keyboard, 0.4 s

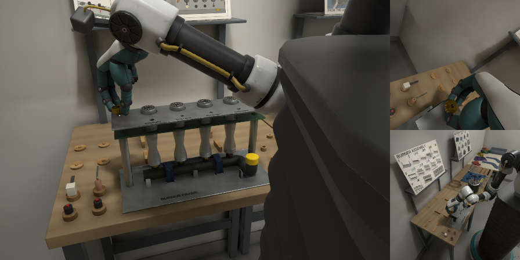R -152 198 520, -1 100 0, -72 -1 70, 19, tips 16 31 124, 24 66 125, 6 63 125, -10 43 56, -22 41 51. Base. Camera 393, -1 44 90, 100 2 0

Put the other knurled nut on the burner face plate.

> a2 r2 s1 e5 x15 thumb -1 2 -1 index -1 -1 -1
